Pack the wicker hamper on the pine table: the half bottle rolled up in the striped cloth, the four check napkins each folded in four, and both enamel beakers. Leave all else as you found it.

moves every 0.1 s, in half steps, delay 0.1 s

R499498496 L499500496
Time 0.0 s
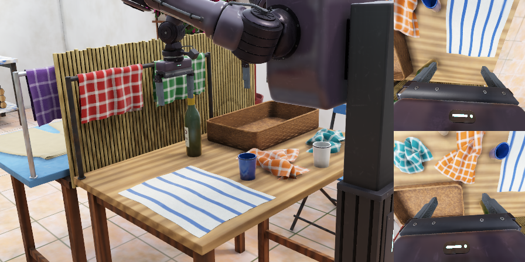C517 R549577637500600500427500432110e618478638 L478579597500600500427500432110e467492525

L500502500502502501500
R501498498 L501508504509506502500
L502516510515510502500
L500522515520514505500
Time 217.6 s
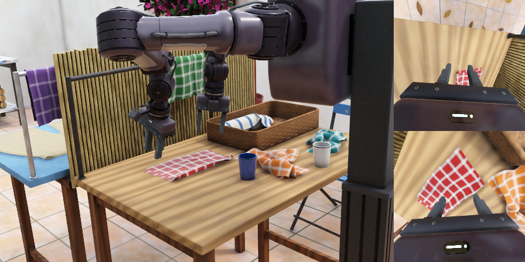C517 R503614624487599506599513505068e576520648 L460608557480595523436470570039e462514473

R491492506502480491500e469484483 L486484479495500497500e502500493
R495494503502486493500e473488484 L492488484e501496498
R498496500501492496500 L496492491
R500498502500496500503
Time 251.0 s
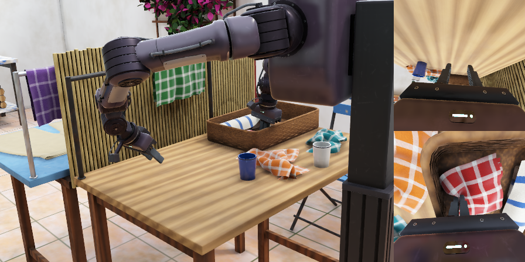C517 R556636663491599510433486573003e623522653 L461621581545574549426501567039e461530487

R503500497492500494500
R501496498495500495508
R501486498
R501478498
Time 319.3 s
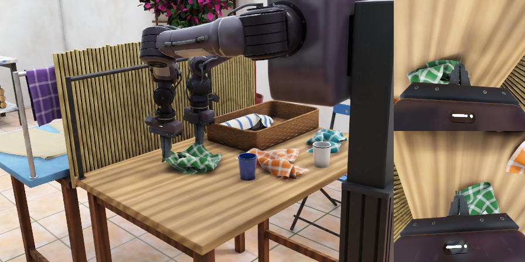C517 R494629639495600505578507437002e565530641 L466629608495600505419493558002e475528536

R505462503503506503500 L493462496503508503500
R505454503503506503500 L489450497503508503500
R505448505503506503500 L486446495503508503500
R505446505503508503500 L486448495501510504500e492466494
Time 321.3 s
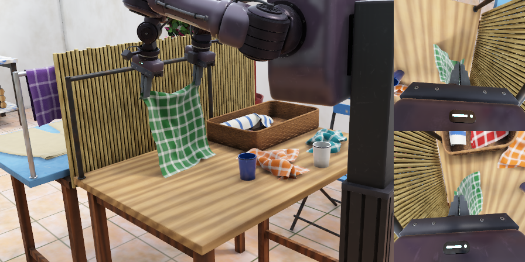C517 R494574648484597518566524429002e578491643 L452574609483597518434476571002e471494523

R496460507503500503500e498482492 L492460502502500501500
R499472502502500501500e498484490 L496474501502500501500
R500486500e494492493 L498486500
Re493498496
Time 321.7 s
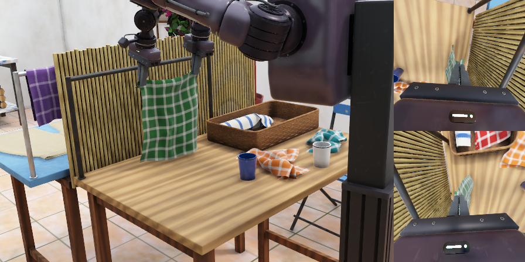C517 R493565650482596520566527429002e579486641 L450566610482596520434473570002e472490522

hold
R501498498
hold
hold
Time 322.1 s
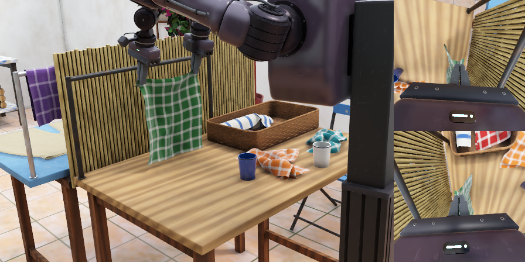C517 R493565650482596520566527430002e579486641 L450565610482596520434473570002e472490522

hold
hold
hold
hold
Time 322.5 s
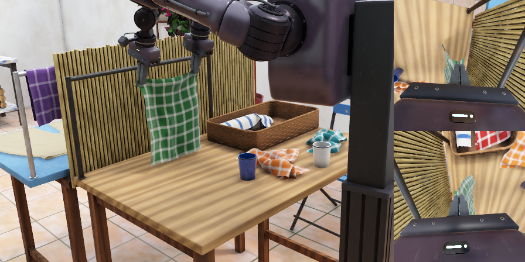C517 R493565650482596520566527430002e579486641 L450565610482596520434473570002e472490522

hold
hold
hold
hold
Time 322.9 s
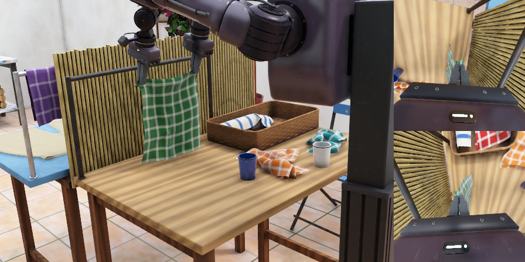C517 R493565650482596520566527430002e579486641 L450565610482596520434473570002e472490522

hold
hold
hold
hold
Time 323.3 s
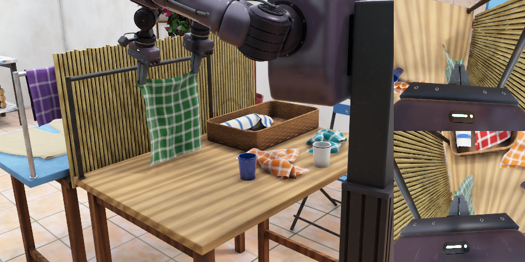C517 R493565650482596520566527430002e579486641 L450565610482596520434473570002e472490522

hold
hold
hold
hold
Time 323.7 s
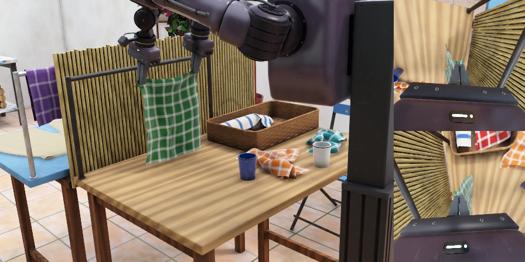C517 R493565650482596520566527430002e579486641 L450565610482596520434473570002e472490522

hold
hold
hold
hold
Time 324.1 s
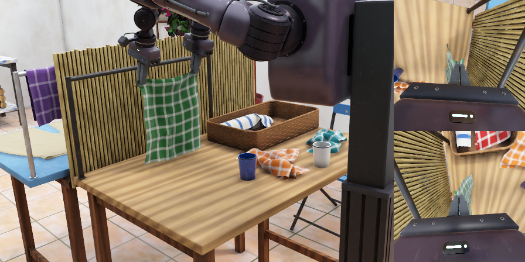C517 R493565650482596520566527430002e579486641 L450565610482596520434473570002e472490522

hold
hold
hold
hold
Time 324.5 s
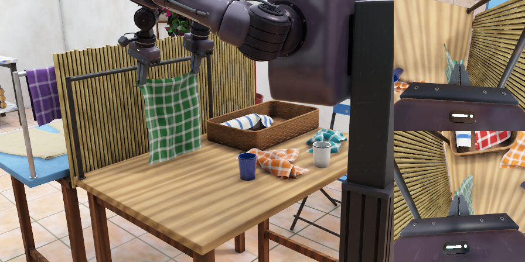C517 R493565650482596520566527430002e579486641 L450565610482596520434473570002e472490522

hold
hold
hold
hold
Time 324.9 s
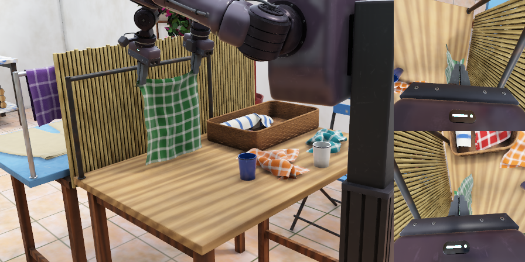C517 R493565650482596520566527430002e579486641 L450565610482596520434473570002e472490522

L503500495
R503506497 L503506495
R505514495498500500500 L504514493
R510522489 L510522489498500499500
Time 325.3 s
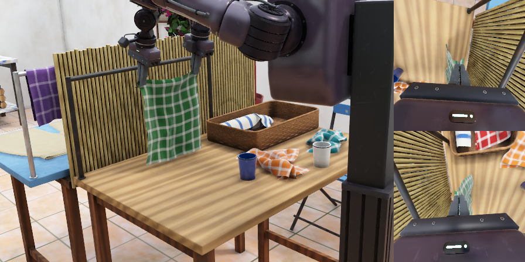C517 R493566649482596520566527430002e579486641 L450566610482596520434473570002e472490522

R513526486498500499500 L515528486
R516528483 L518530481498500499500
R521528478497500497500 L521528476497500497500
R522528474495500497500 L523528476497500497500
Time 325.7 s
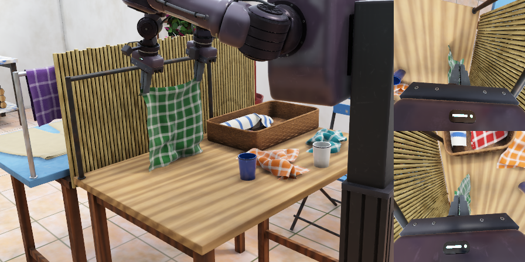C517 R496572647483597518566525429002e580488643 L453573606483597518434475571002e470493521

R522528474 L523528476497500497500
R523526478497500497500 L521528476495500497500
R523526478497500497500 L521528476
R523528476497500497500 L523528476498500499500
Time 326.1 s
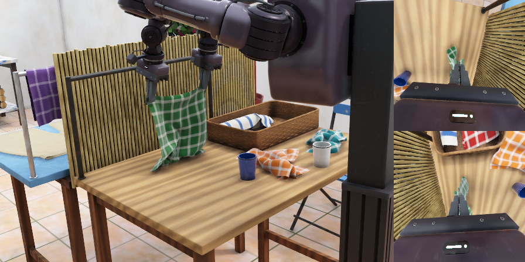C517 R501579641485598515566521428002e581491645 L458579602485598515433479572002e468496519

R523528476 L523526476497500497500
R521526476498500499500 L523526476497500497500
R521526476497500497500e496508501 L523528476497500497500
R523528476497500497500e496508501 L521528476
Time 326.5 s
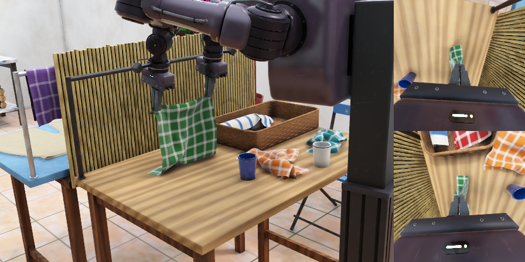C517 R505585636487598513567519428002e582494646 L462586596487598513433482572002e466498516

R521528476498500499500e497512503 L521526476498500499500
R523528478498500499500 L523526476497500497500
R523526478497500497500 L523528476497500497500
R521526476497500497500 L521528476
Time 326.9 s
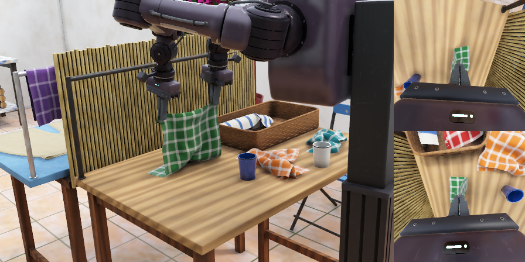C517 R510592632489599512567516428002e582496647 L467592592489599511432484572002e465501514

R521528476498500499500 L521526476498502499500e498508499
R523528478498500499500 L523528476497500497500
R523526478498500499500 L521528478
R521526476498500499500 L521528476498500499500
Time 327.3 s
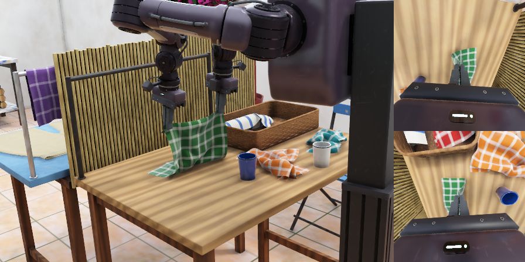C517 R514598627491599510567513427002e582499648 L471599587491599509432487572002e464504512

R521528476498500499500 L523526476
R523528476498500499500 L521528478498500499500
R521526478498500499500 L521528478497500497500
R521528478499500496500 L521528476
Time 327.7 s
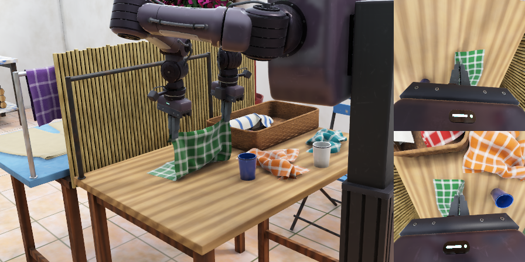C517 R519605622492599508568511427002e582503649 L476605582492599508432489573002e463507511

R521528478 L521528476500500498500
R521528476498500499500e491510498 L521526476
R523528476e494512500 L523526476498500499500
R522526480498500499500 L521526478498500499500
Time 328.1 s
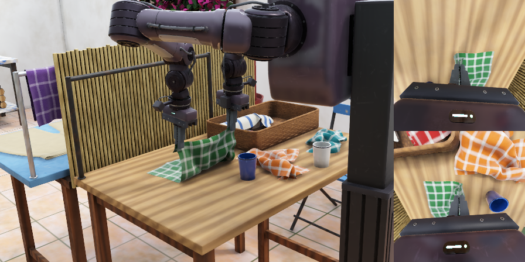C517 R523611617494600506568509427002e581506649 L480612577493600507432491573002e462511509

R518526483 L518526483498502499500
R510524489498500499500 L510524491497500497500
R498518500 L498520500
R488516511498500499500 L488518511500500498500e504502517
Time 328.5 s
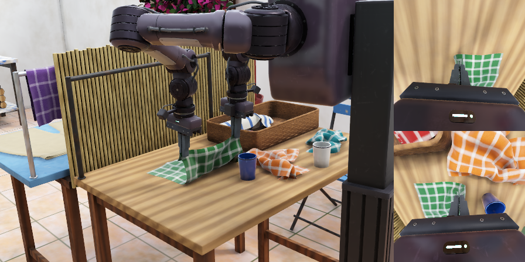C517 R526617614495600505568507427002e580509649 L483617574495600505432493573002e462514510

R481514521498500499500 L481514521498500499500e507502527
R478512526500500498500 L478510526
R476512527500500498500 L478510526500500498500
R475512525498500499500 L475512525500500498500
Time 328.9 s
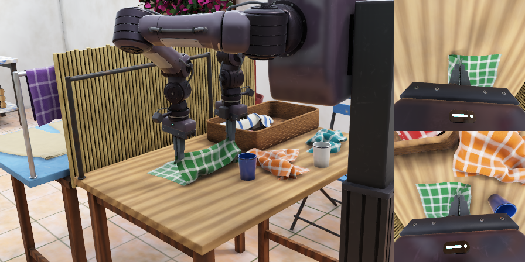C517 R521621619496600504568505427002e578511648 L478621579496600503432495573002e463515514

R477514522498500499500 L477514524
R479518522 L477518522498500500500
R479520524500500498500 L479520522498500499500
R479520524 L479522522
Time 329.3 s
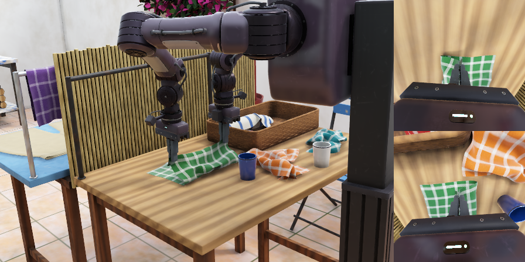C517 R516625625498600502568503427002e575514647 L473625585498600502432497573002e465518519

R479522522 L479522522
R481524521498500500500e479514489 L481522521500500500500
R480522520498502499500 L481522521500502498500
R480522520 L481522521
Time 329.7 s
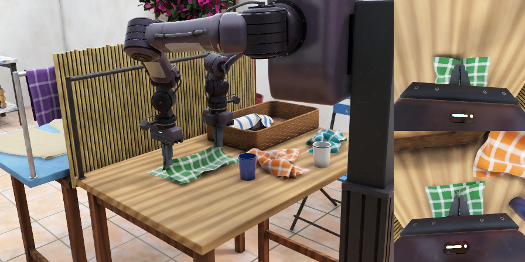C517 R511630630499600501568502427002e571517646 L468630590499600501432498573002e467521525

R480522520500500500500 L482522519498500499500
R486516516 L485516514
R490508511500500500500 L492510508
L497502503
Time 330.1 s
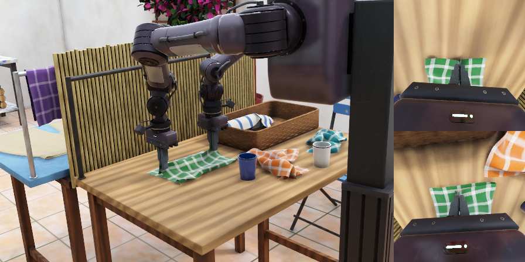C517 R507635635499600501568501426002e567520643 L464635595500600500432500573002e471525531

R501500498 L500498500
hold
hold
hold
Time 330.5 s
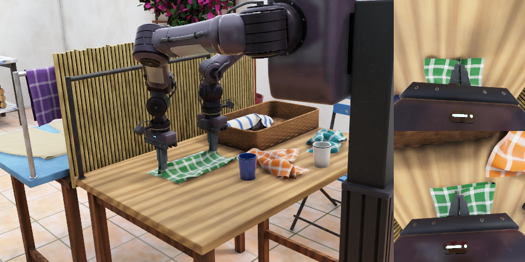C517 R506635635499600501568501426002e567521643 L464635595500600500432500573002e471526532

R502498500
hold
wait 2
R500498500 L500500498
R497500505 L498500500
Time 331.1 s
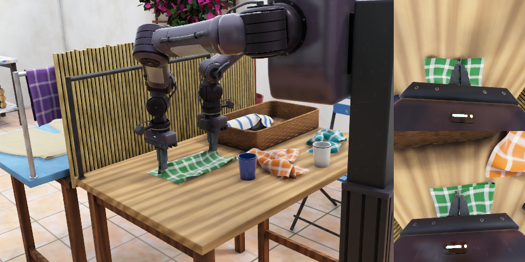C517 R506635635499600501568501426002e567521643 L464635595500600500432500573002e471526532

R494502508498500499500 L497502503
R492504510 L495504505
R493504512 L493504506
R493502514 L493502506
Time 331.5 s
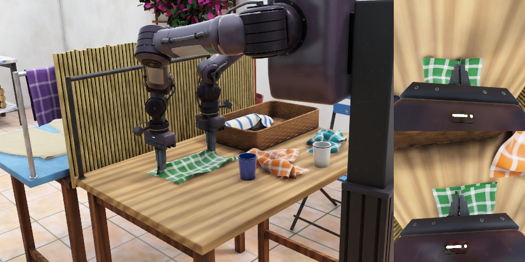C517 R505636637500600499568499426002e566522642 L462636597500600500432500573002e472527533

R493502514 L493502506
R493504512 L493502506
R493504512 L493504506
R493502512 L493504506
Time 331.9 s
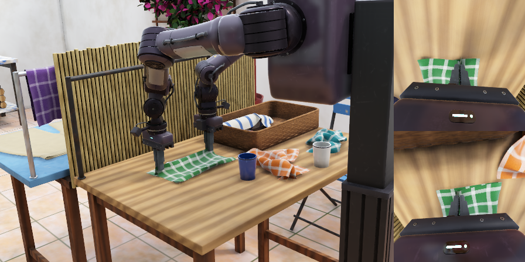C517 R503637641500600499568500426002e564523641 L460637599500600500432500573002e474528535

R494504510e488518493 L495504505
R497508505e492522494 L498506500
R502510500500498500500e492518494 L503510497
R505512497e492516494 L506512492
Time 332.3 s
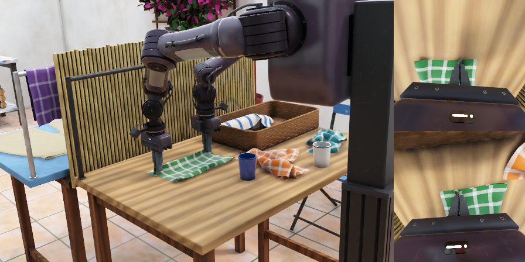C517 R501638643500600499568500427002e563525640 L459638600500600500432500573002e476530537

R507514494 L506516490
R507512494 L502516491
hold
R502502500
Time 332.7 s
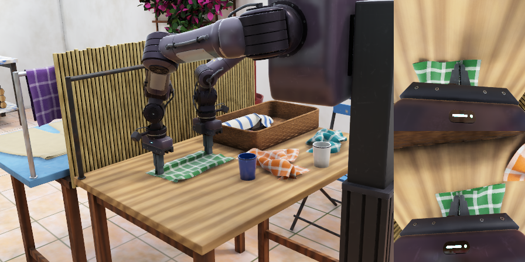C517 R502641642500600499568499427002e563527640 L460641599500600500432500574002e476532537

hold
hold
hold
hold
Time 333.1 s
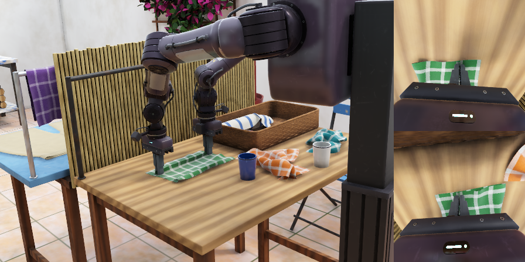C517 R502641642500600499568500427002e563527640 L460641599500600500432500573002e476532537

hold
L501498496
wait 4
R502500500 L501500498
R502502500 L501502498
R503502497 L501502496
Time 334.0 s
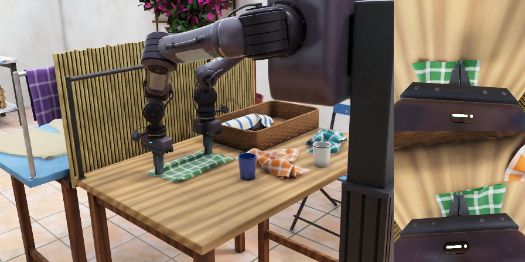C517 R502641642500600499568500427002e563527640 L460641599500600500432500573002e476532537

R502500500502500500510 L501500496500498500510
R500500502502500500506 L500500498500498500506
R499500502500500498512 L496500501500500500512
R497500503 L496500501
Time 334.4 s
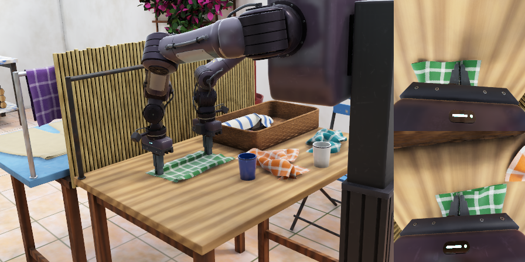C517 R502641643500600500568500427002e563528640 L460642599500600500432500573002e476532537

R495498503500500500509 L497500503500500500519
R497498503 L497498503
R497498503500500500507 L499498502500500500522
R497498503 L497500503
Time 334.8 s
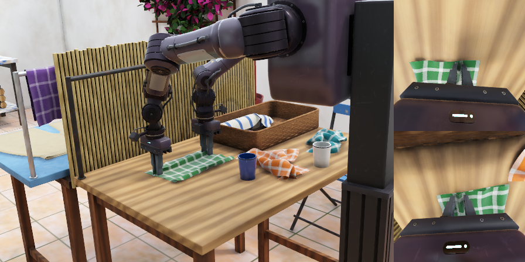C517 R501641644500600499568499427021e562528639 L458642601500600500432500573018e478533539

R497498503500500500507 L497500503500500500507
R497498503 L497498503
R497498503500500502507 L497498503500500500507
R495498505 L497500503
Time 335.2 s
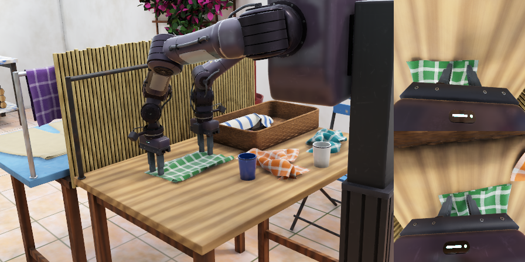C517 R500641645501600499568499427035e561528638 L457642602500600500432500573035e479533541

L498498500
R500496500 L500496498
R501496498
hold
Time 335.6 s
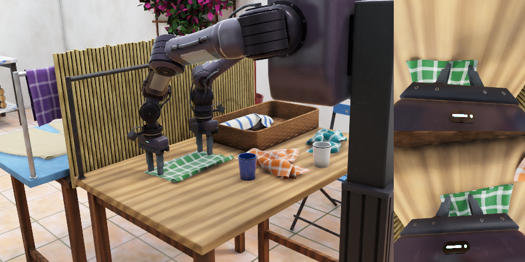C517 R499641646500600499568499427042e561529638 L456641603500600500432500573042e480534542

hold
hold
R501488498 L501486496
R504476499502500500500 L500474494502502500500
R506462499502496500500 L499462490504502499500
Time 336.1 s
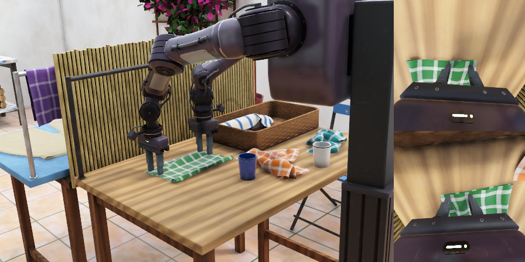C517 R499640646500600499568500427042e561528638 L456640603500600500432500573042e480533541

R509454494502492500505 L498456484504500499500
R513452493502484500500 L494452477506500499500
R516452490500478500508 L493452471510500498500
R518452489500474500500 L492454469512500497500
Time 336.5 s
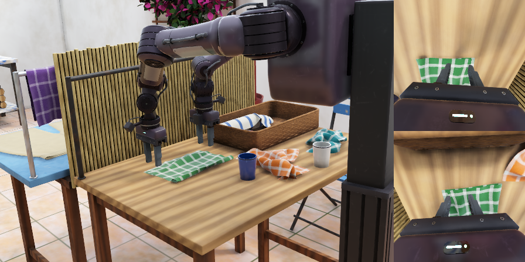C517 R500631645500600501573500432042e564521641 L455631600501600503432498574042e473526534

R517454487500474500511 L492456469512500497500
R518456489500474498500 L493454471512502497500
R516458492500476498500e506464500 L493456473510502498500
R514468492500482500500e504470499 L495466479507500496500
